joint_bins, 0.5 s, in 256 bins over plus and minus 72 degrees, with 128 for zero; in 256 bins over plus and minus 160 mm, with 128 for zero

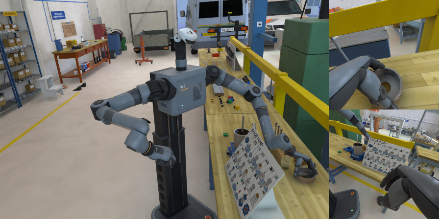R joints -39 75 35 119 123 -78 -36, 332 -381 284, -32 27 -91, 64 77 0, 24, tips 17 26 124, 25 67 125, 6 67 125, -13 40 66. L joints 47 49 -87 69 17 -46 146, 684 320 38, 36 -21 -91, -50 -87 1, 96, tips 16 12 122, 29 -105 124, 6 -104 125, -17 -100 121. Torso joints 800. Base. Camera 1100 -937 933, -74 56 -38, 62 78 -7

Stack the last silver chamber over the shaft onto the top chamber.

128 128 128 128 128 128 128 65 128 128 128 128 128 128 128 128 128 128 128 128 132 137 128 142 133 122 125 226 128 127 128 128 130 128 128 130 127 128 132 129 128 128 128 128
